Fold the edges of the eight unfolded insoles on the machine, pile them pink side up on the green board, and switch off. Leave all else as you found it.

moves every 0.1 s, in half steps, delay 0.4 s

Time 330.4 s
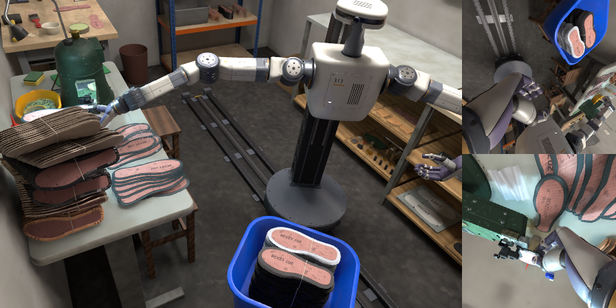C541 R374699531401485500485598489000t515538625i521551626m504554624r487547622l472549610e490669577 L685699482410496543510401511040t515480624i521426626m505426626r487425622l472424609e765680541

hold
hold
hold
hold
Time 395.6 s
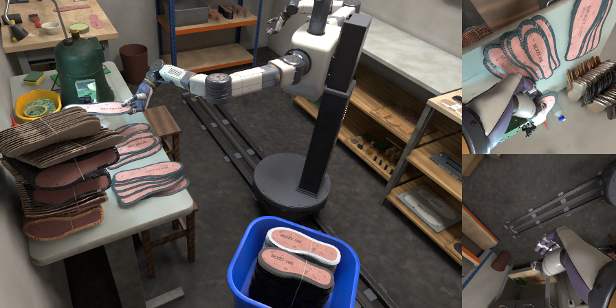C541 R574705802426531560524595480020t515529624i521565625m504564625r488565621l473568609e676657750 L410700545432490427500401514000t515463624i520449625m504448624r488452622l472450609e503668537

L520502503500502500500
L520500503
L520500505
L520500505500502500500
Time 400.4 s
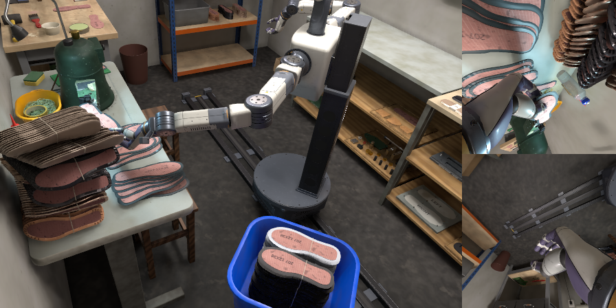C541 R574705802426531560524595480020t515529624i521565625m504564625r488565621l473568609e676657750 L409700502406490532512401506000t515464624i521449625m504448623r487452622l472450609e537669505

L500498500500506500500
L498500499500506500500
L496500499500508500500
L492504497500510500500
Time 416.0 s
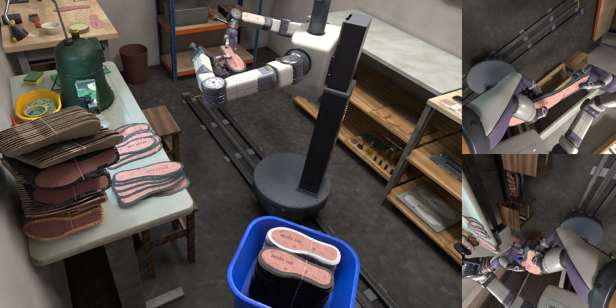C541 R508698692497498400486599498000t516537624i520552626m504551624r488548622l472550610e593691758 L512700662577494563509403480018t515472624i521440626m504437625r487436622l472436609e499677545

Lt500495500i500503499m500506500r500505500l500505500
Lt500498499i499505498m500501499r500509500l500508500
Lt500494498i499507498m500500499
Lt501489496i499509497m500500499l501504500
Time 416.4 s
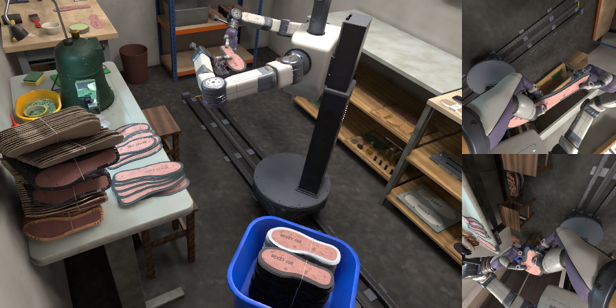C541 R508698692497498400486599498000t516537624i520552626m504551624r488548622l472550610e593691758 L512700662577494563509403480005t515466625i521447626m504444626r487443622l472443609e499677545

Lt501488496i499509497m500501499
Lt501487496i499510496m500502499
Lt501488496r501503499
hold
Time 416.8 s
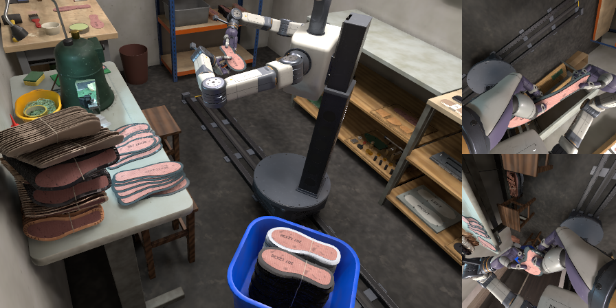C541 R508698692497498400486599498000t516537624i520552626m504551624r488548622l472550610e593691758 L512700662577494563509403480002t515465624i521448626m504447625r487451622l472450609e499677545

hold
hold
hold
Rt500508498i500495498m500499500
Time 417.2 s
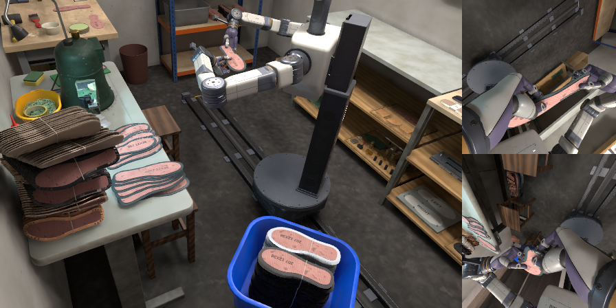C541 R508698692497498400486599498000t516537624i520552626m504551624r488548622l472550610e593691758 L512700662577494563509402480000t515463624i521448626m504449624r488453622l473451609e499677545

Rt500501500i500499500m500499500r500499500
Rt500498500i500502500m500502500r500502500l500502500
Rt500497500i500506501m500504500r500504500l500504500
Rt500493499i500510499m500509500r500511500l500508500
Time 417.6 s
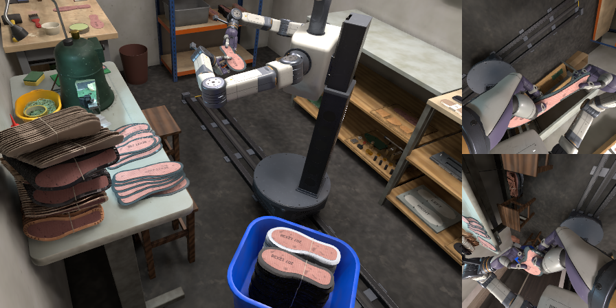C541 R508698692497498400486599498000t516537624i520552626m504551624r488548622l472550610e593691758 L512700662577494563509403480000t515464624i521449626m504449624r488453622l473451609e499677545

Rt500479499i500527497m500520501r499526500l500523500
Rt500482500i500524498m500518501r500523501l500525500
Rt500489500i500516499m500514501r501514500
Ri500504501m500508501r501507500l500509499
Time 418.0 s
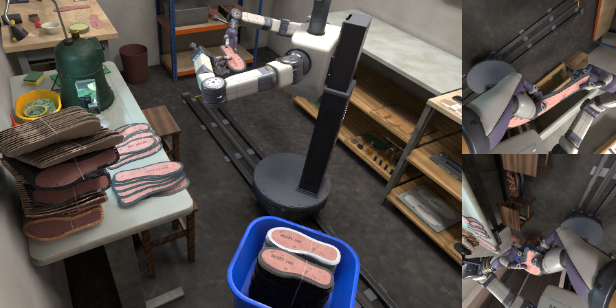C541 R508698692497498400486599498004t515534625i520552626m504553624r488550621l473551610e593691758 L512700662577494563509403480000t515464624i521449626m504449624r488453622l473451609e499677545

hold
hold
Ri501499500m500501500
hold
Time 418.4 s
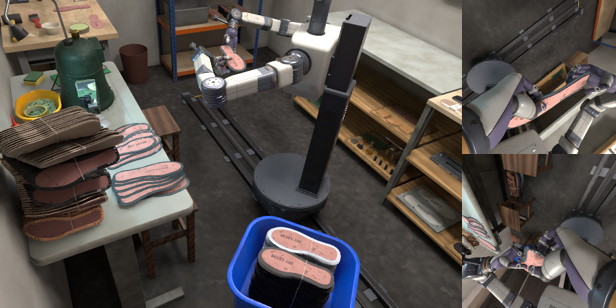C541 R508698692497498400486599498046t515516624i520578625m504574625r488575622l472578610e593691758 L512700662577494563509403480000t515463624i521449626m504449624r488453622l473451609e499677545

hold
R499500508
R501500528
R502500549
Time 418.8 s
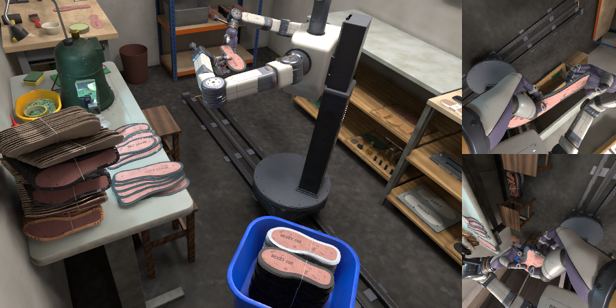C541 R508698692497498400486599498047t516515624i521578625m504577626r488578622l472580609e593691758 L512700662577494563509403480000t515464624i521449626m504449624r488453622l473451609e499677545

R503502558
R501502558 L494496492500492500500
R501502558 L480490467500470500500
R502500549 L465484443500450500500
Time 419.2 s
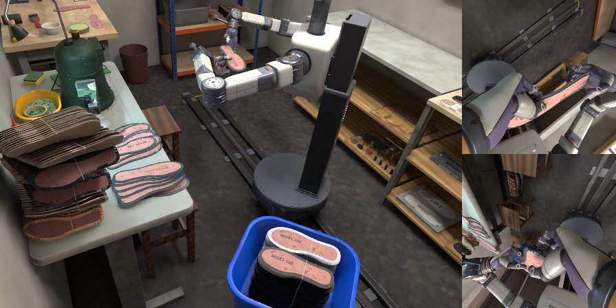C541 R508698694497498400486599498047t516515624i521578625m504577626r488578622l472580609e594691758 L512700662577494563509403480000t515463624i521449626m504449624r488453622l473451609e499677545

R503498527 L453482429498442499500
R502498507 L443482425498440499500
L434484422498440499500
L428486416499440497500
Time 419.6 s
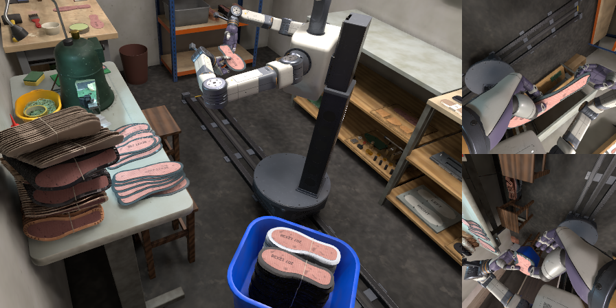C541 R508698706497498400486599498047t516515624i521577625m504577626r488578622l472580609e596690759 L511699660572494569511402481000t515463624i521448626m504449624r488453622l473451609e501677541

L421488411499442497500
R500500500 L416488407499442497500
L413490404500442500500
L411492401500444500500
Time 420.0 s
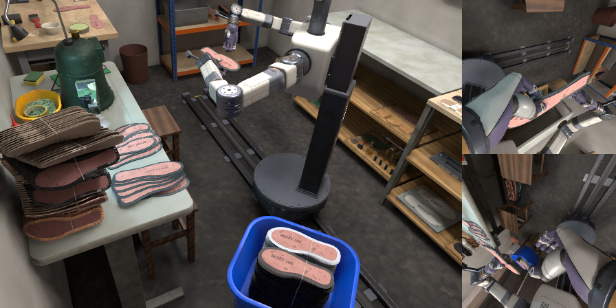C541 R509698709497498400486599498047t516515624i521577625m504577626r488578622l472580609e596689760 L498696646538495592517402488000t515463624i521449626m504449624r488453622l473451609e515672521

L413496402499446497500
L414496400499448497500
L414498400501448498500e536496481
L415498398501450498500e531500485
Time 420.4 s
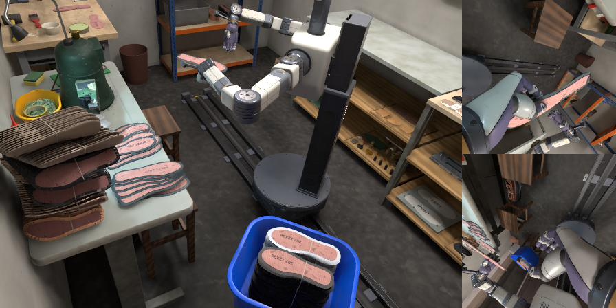C541 R509698709497498400486599498047t516515624i521577625m504577626r488578622l472580609e596689760 L478694626494495600520402496000t515463624i521449626m504449624r488453622l473451609e533668507

L417500397501450498500e523500489
L420500396498450499500e515498493
L420502396500452500500e510498495
L422502396501452498500e503500499
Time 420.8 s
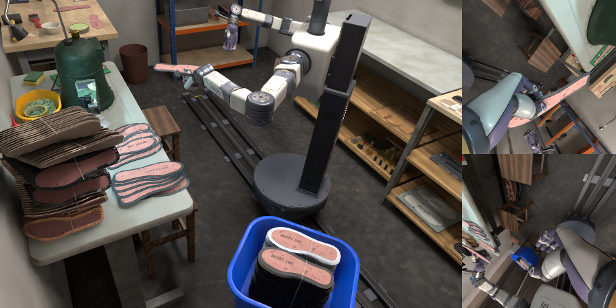C541 R509698709497498400486599498047t516515624i521577625m504577626r488578622l472580609e596690760 L462693608463496593519402503000t515463624i521449626m504449624r488453622l473451609e540666504

L422504395501452498500e496502501
L425504393501450498500
L426506391501450498500t500489496i500509497r500503498
L427506394501450498500
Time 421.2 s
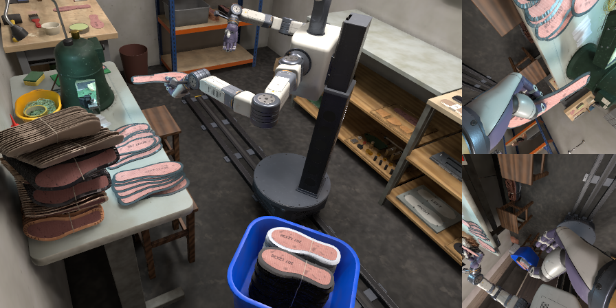C541 R509698709497498400486599498047t516515624i521577625m504577626r488578622l472580609e596689760 L444693587435496576516402509000t515463624i521449626m504449624r488453622l473451609e544666502

L426508391501450498500
L427510392500448500500
L428512390500446500500
L432512392501446498500
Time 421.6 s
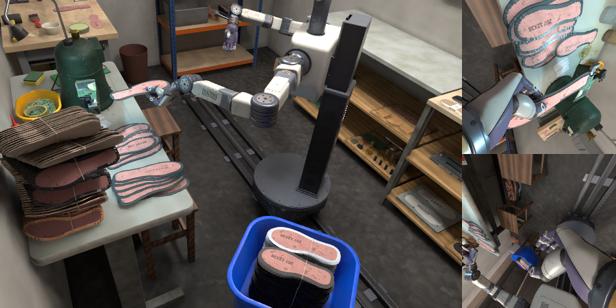C541 R509698709497498400486599498047t516515624i521577625m504577626r488578622l472580609e596690760 L426694561411497546510401513000t516463624i522448626m504449624r487453622l473451609e541667503

L430514391501444498500
L439514407501450498500
L465510448500470500500
L489504483500488500500
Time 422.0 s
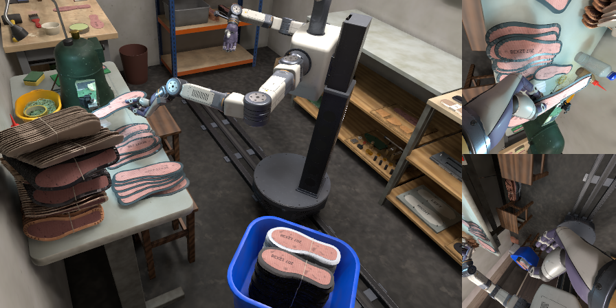C541 R509698709497498400486599498047t516515624i521577625m504577626r488578622l472580609e596690760 L413696541402497517506401515000t515464624i522450626m504449624r487453621l473451609e536668506

hold
hold
hold
hold
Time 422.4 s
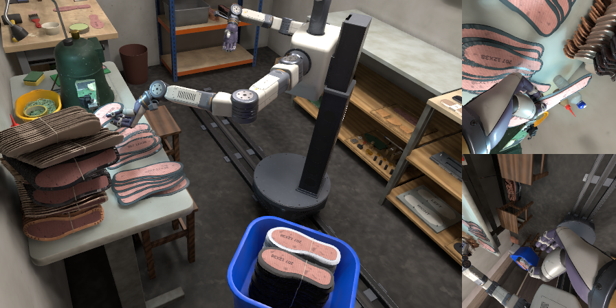C541 R508698709497498400486599498047t516515624i521577625m504577626r488578622l472580609e596690760 L402698522401498486500401515000t515464624i522450626m504449624r487453621l473451609e526670512

hold
hold
L499500502
hold
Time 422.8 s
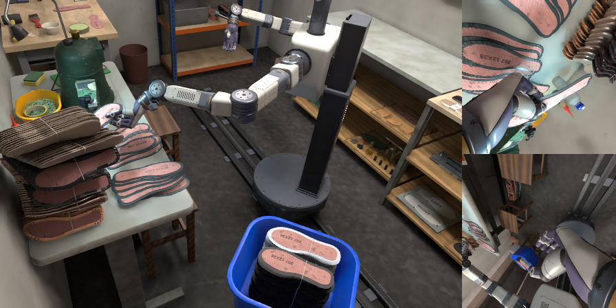C541 R509698709497498400486599498047t516515624i521577625m504577626r488578622l472580609e596690760 L402698522401498485500401515000t515464624i522450626m504449624r487453621l473451609e525670512

hold
hold
hold
hold
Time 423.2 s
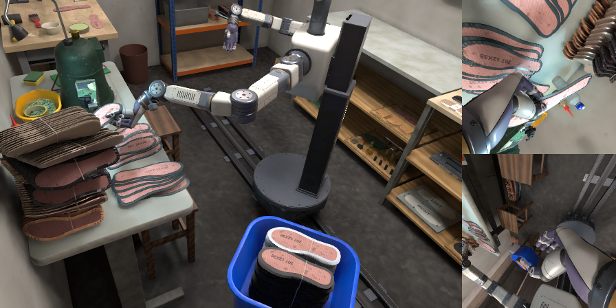C541 R509698709497498400486599498047t516515624i521577625m504577626r488578622l472580609e596690760 L402698522401498485500401515000t515464624i522450626m504449624r487453621l473451609e525670512

hold
hold
hold
hold
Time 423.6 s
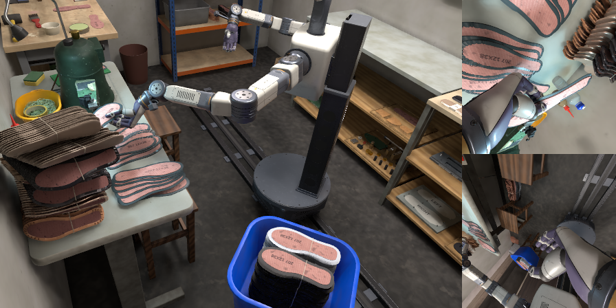C541 R509698709497498400486599498047t516515624i521577625m504577626r488578622l472580609e596690760 L401698522401498485500401515000t515464624i522450626m504449624r487453621l473451609e525670512

L476500490502498501500
L453500477e464498524
L439500475504498501500
L439500475504496501500
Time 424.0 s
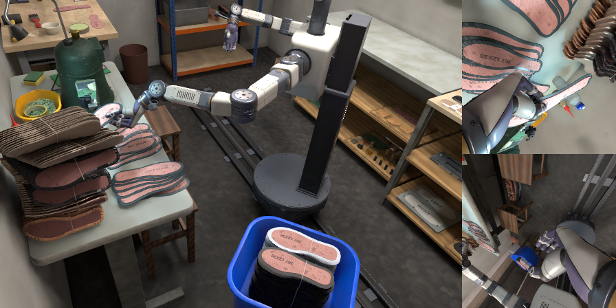C541 R509698709497498400486599498047t516515624i521577625m504577626r488578622l472580609e596690760 L401698522401498485500401515000t515464624i522450626m504449624r487453621l473451609e525670512

L441502475504494501500
L442502478502492501500
L452502485500490500500
L462500493500488500500
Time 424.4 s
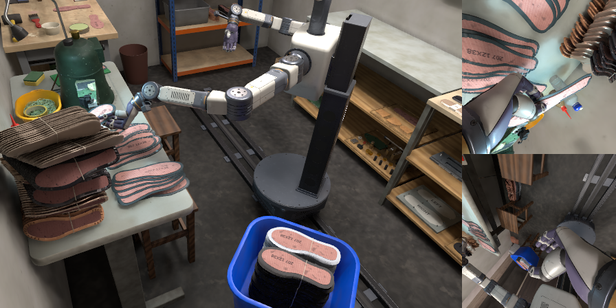C541 R509698709497498400486599498047t516515624i521577625m504577626r488578622l472580609e596689760 L394698519401497484500401514000t515464624i522450626m504449624r487453621l473451609e520670517

L468498495500486500500
L471498498502484501500
L483502511500484500500t501487496i498508497
L496502524500484500500
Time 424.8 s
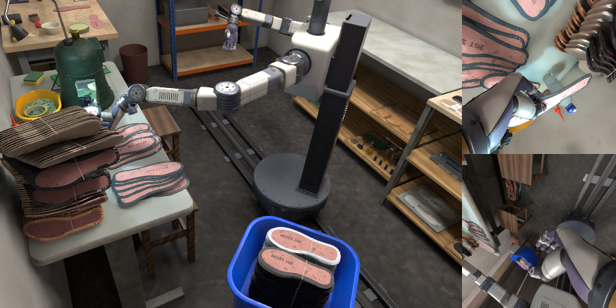C541 R508698709497498400486599498047t516515624i521577625m504577626r488578622l472580609e596689760 L382699514403497478500401512000t515464624i522450626m504449624r487453621l473451609e508671529

L503504522499488502500
L504504514499492502500
L504506508500494500500
L503504510500494500500
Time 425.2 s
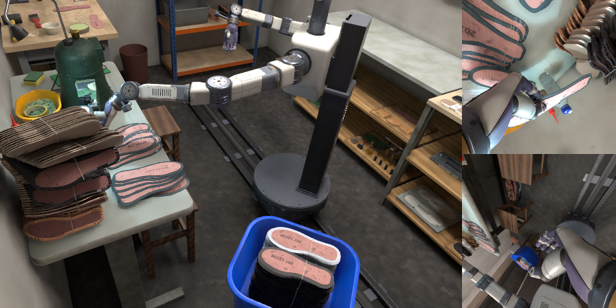C541 R508698709497498400486599498047t516515624i521577625m504577626r488578622l472580609e596689760 L377699514405498468499401512000t516464624i522449626m504449624r487453621l473451609e502671538

L504502514500492500500
L504500518500490500500
L505500521500488500500
L507500522500486500500
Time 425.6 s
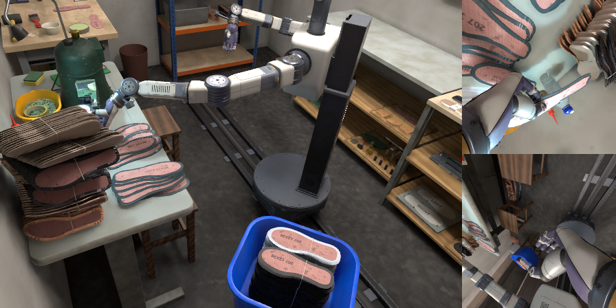C541 R509698709497498400486599498047t516515624i521577625m504577626r488578622l472580609e596689760 L378699517407497463499401512000t516464624i521449626m504449624r487453621l473451609e502671538

L507500522500486500500
L508498520500486500500
L507498515
L509500510500496500500
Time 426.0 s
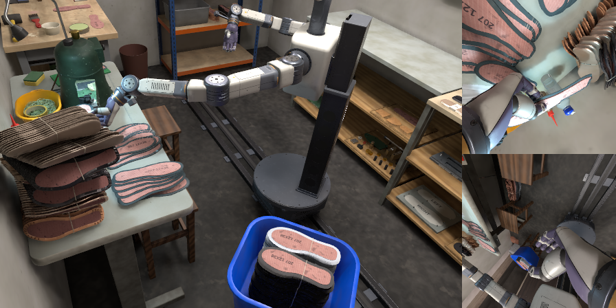C541 R509698709497498400486599498047t516515624i521577625m504577626r488578622l472580609e596689760 L379699520410497456498401512000t516464624i521449626m504449624r487453621l473451609e500671541

L516500503500496500500
L518500498500494500500
L517500495500498500500
L511500493500506500500
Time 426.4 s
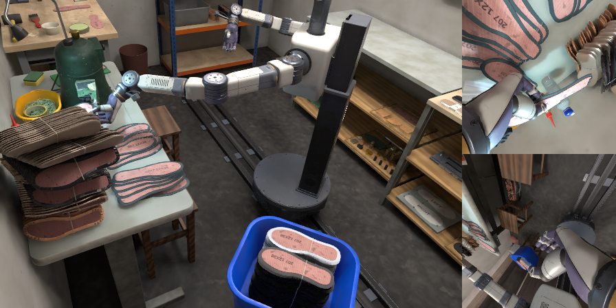C541 R509698709497498400486599498047t516515624i521577625m504577626r488578622l472580609e596689760 L381699524414497449497401511000t516464624i521449626m504449624r487453621l473451609e500671542

L505500493500516500500
L499500491500524500500
L495500490500528500500
L491500490500532500500
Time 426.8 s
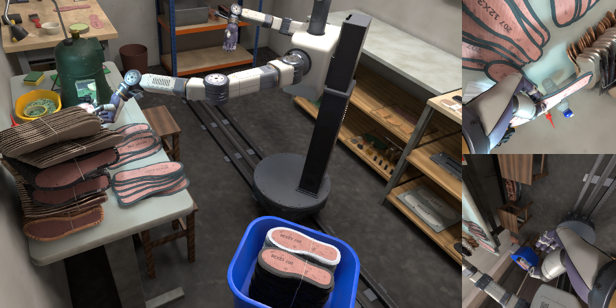C541 R509698709497498400486599498047t516515624i521577625m504577626r488578622l472580609e596689760 L384699523415497447496401511000t515464624i521449626m504449624r487453622l473451609e501671540

L491500495500532500500
L493500495500530500500
L496498499500526500500
L497498501500522500500
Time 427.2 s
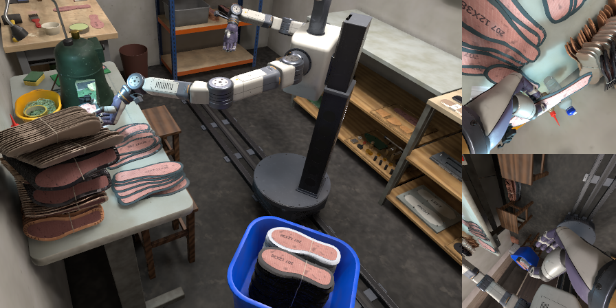C541 R509698709497498400486599498047t516515624i521577625m504577626r488578622l472580609e596689760 L384699522409497459498401512000t515464624i521449626m504449624r487453621l473451609e505671533

L503500503500520500500
L504500506500518500500
L508500507500514500500
L507500509500512500500
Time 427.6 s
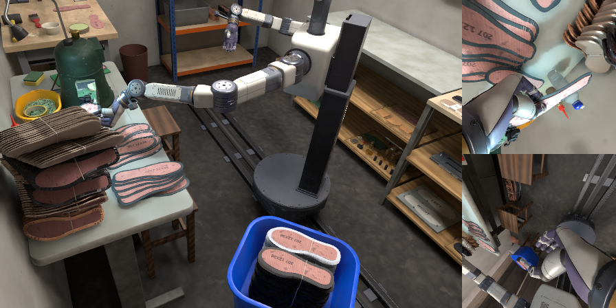C541 R509698709497498400486599498047t516515624i521577625m504577626r488578622l472580609e596689760 L382699522402497481501401512000t516464624i521449626m504449624r487453622l473451609e509671528

L511500510500510500500
L511498512500510500500
L511498512500508500500
L509500516500510500500
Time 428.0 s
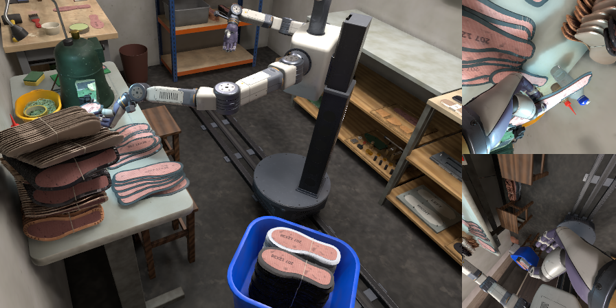C541 R509698709497498400486599498047t516515624i521577625m504577626r488578622l472580609e596689760 L383699524400497492502401512000t516464624i521449626m504449624r487453622l473451609e511671525

L507500515500510500500t500487496r501504498
L507498515500512500500
L505498515500514500500
L504500514500516500500
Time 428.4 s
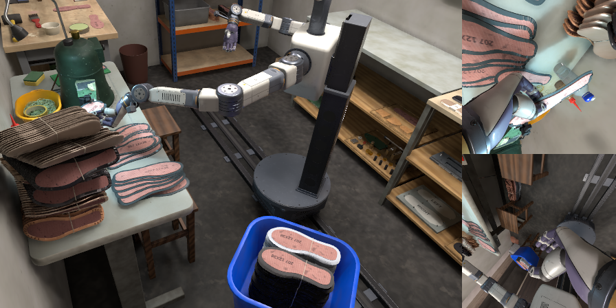C541 R509698709497498400486599498047t516515624i521577625m504577626r488578622l472580609e596689760 L385699526400497498503401512000t516464624i522449626m504449624r487453622l473451609e514671523

L500500511500520500500
L501500509500522500500
L502500507500520500500
L502500505500516500500
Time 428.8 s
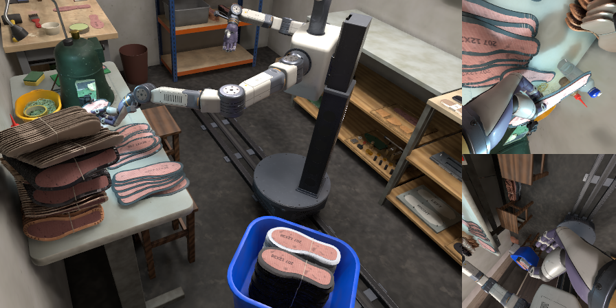C541 R509698709497498400486599498047t516515624i521577625m504577626r488578622l472580609e596689760 L386699529400497505503401512000t516464624i521449626m504449624r487453621l473451609e515671521

L501498504500514500500
L502498505500512500500
L503500510500510500500
L507500511500510500500
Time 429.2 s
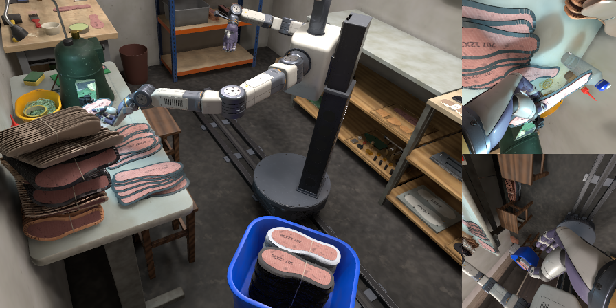C541 R509698709497498400486599498047t516515624i521577625m504577626r488578622l472580609e596689760 L386700531402497520505401511000t516464624i521449626m504449624r487453621l473451609e516671520

L507498515500512500500
L510498514500512500500
L509500516500514500500
L510500514500514500500
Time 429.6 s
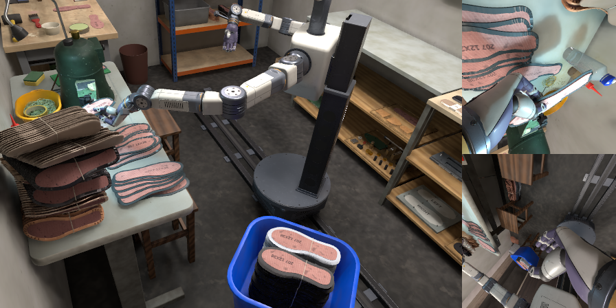C541 R509698709497498400486599498047t516515624i521577625m504577626r488578622l472580609e596689760 L387699533404497528506401510000t516464624i521449626m504449624r487454621l473451609e516672520

L510500514500514500500
L511500512500512500500
L512500513500514500500
L511500510500514500500
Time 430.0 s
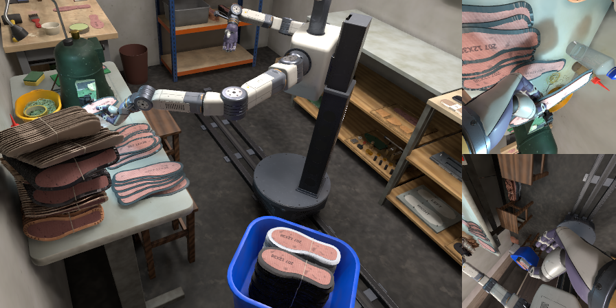C541 R509698709497498400486599498047t516515624i521577625m504577626r488578622l472580609e596689760 L389699536407497536507401510000t516464624i521449626m504449624r487454621l473451609e517672519

L513500511500514500500
L513500511500512500500
L514498513502510501500
L515498512500510500500
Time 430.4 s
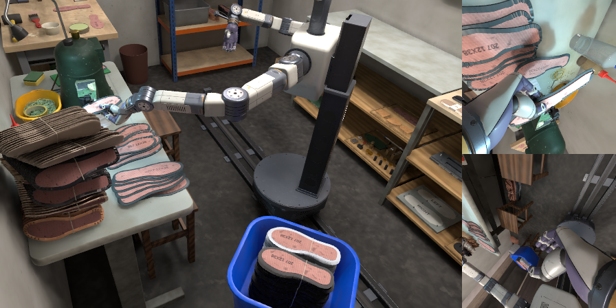C541 R509698709497498400486599498047t516515624i521577625m504577626r488578622l472580609e596689760 L391699539410497544508401509000t516464624i521449626m504449624r487454621l473451609e518672518

L516500508500512500500
L517500506500514500500t499487495
L517500506500514500500
L517500506500514500500
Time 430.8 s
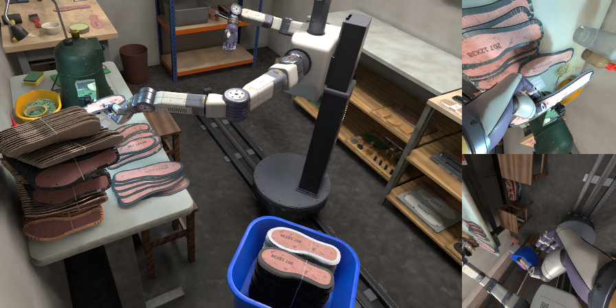C541 R509698709497498400486599498047t516515624i521577625m504577626r488578622l472580609e596689760 L393699541414497550508401508000t516464624i521449626m504449624r487453621l473451609e519672517

L518500504500514500500
L518500504500512500500
L520498505500510500500
L519500507500508500500
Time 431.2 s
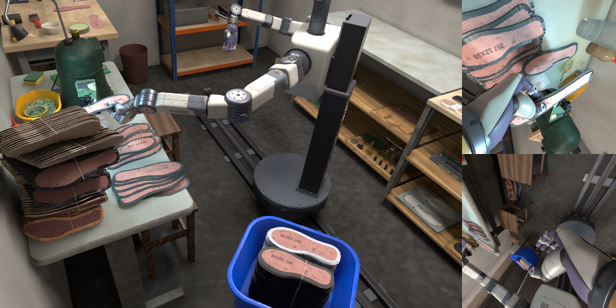C541 R509698709497498400486599498047t516515624i521577625m504577626r488578622l472580609e596689760 L396699543418497558509401508000t515464624i521449626m504449624r487454621l473451609e521672516

L512500502
L506500502
hold
hold
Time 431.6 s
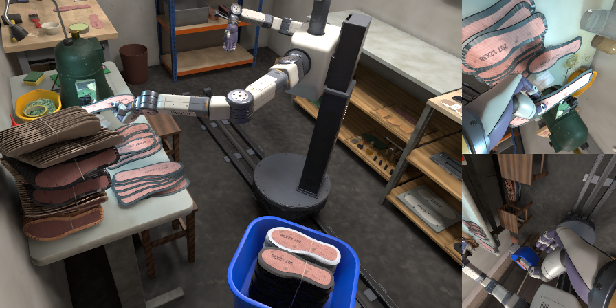C541 R509698709497498400486599498047t516515624i521577625m504577626r488578622l472580609e596689760 L400700545423497564510401507000t515464624i521449626m504449624r487454621l473451609e523672515

hold
hold
L501500498
hold
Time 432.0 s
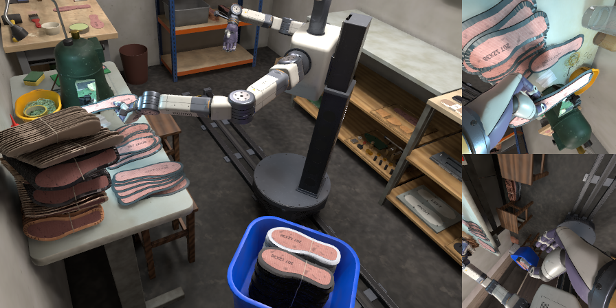C541 R509698709497498400486599498047t516515624i521577625m504577626r488578622l472580609e596689760 L402699545425497566510401507000t515464624i521450626m504449624r487454621l473451609e524672514

L501500498
hold
hold
hold
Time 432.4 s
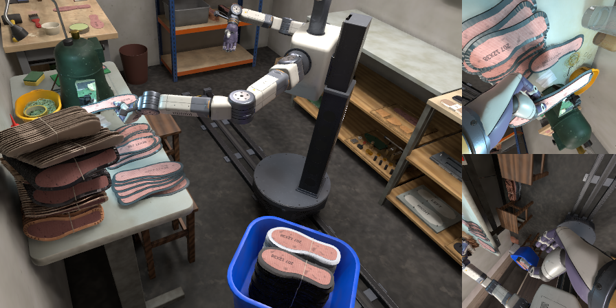C541 R509698709497498400486599498047t516515624i521577625m504577626r488578622l472580609e596689760 L402699545425497566510401507000t515464624i521450626m504449624r487454621l473451609e524672514

L520498496
L541496493
R503498499 L558494497
R503498497 L566492504501500498500
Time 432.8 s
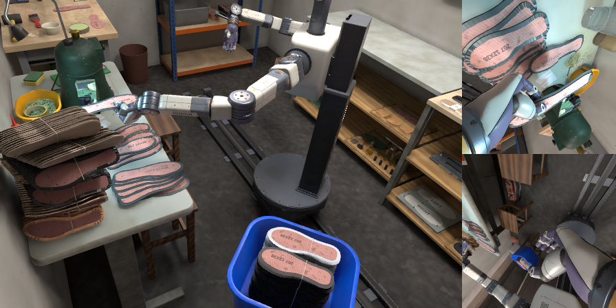C541 R509698709497498400486599498047t516515624i521577625m504577626r488578622l472580609e596689760 L402699545425497566510401507000t515464624i521450626m504449624r487454621l473451609e524672514

L576492514
R501502498 L579490521e570476463
R503500499 L581490535500506500500
L578492550502514501500
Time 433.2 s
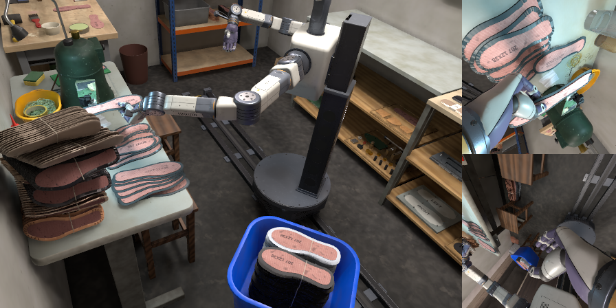C541 R509698709497498400486599498047t516515624i521577625m504577626r488578622l472580609e596689760 L410699544424497565510401507000t515464624i521449626m504449624r487454621l473451609e533668508

R502500501500502500500 L572498574500524500500
R501500498 L566500595500534500500
L566500610500542500500
R501500498 L566500614500544500500
